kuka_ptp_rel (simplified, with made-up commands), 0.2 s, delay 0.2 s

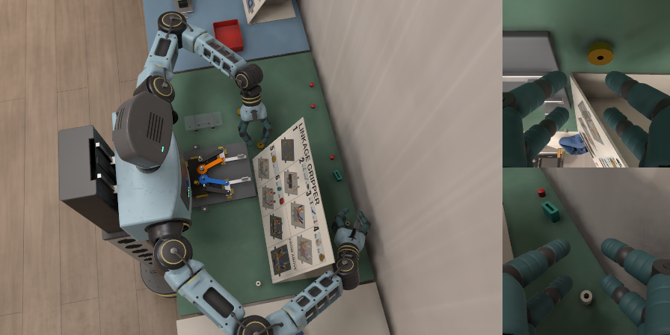R joints 75 58 -88 85 -41 39 -159, 596 -173 77, 38 78 -50, 90 -44 0, 25, tips 19 -21 131, 19 20 131, -19 21 131, -19 -20 131. L joints 46 76 -54 131 -78 65 46, 358 150 63, -1 -57 -82, 100 -1 0, 31, tips 19 23 132, 19 -24 131, -19 -24 131, -19 24 131. Torso joints 622. Base. Camera 251 -460 1371, 5 36 -93, 98 -18 -2

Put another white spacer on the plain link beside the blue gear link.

R: PTP_REL {A1 -1.94, A2 -0.73, A3 0.45, A4 -1.11, A5 0.66, A6 -0.52, A7 -2.03}
R: GRIP(21.5)
R: SET_middle({middle_x 0.0, middle_y -1.3, middle_z -0.1})
L: GRIP(31.4)
